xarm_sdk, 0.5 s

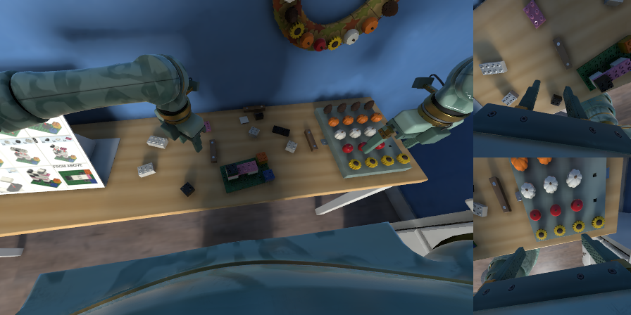R 354 -446 140, 0 0 -100, 0 -100 0, 110. L 448 86 118, 0 -1 -100, -66 -75 1, 47. Base. Camera 166 -9 529, 47 -6 -88, -13 -99 0
right.set_servo_cartesian([354.4, -445.5, 139.7, 179.8, -0.1, 0.1])
right.set_gripper_position(850)
left.set_servo_cartesian([448.3, 85.9, 118.3, 179.5, -0.5, -41.5])
left.set_gripper_position(359)
base.move(0.0, 0.0, 0.0)

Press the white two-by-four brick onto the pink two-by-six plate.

right.set_servo_cartesian([354.3, -445.5, 139.7, 179.8, -0.1, 0.1])
left.set_servo_cartesian([495.5, 153.9, 111.3, 180.0, -0.5, -76.5])
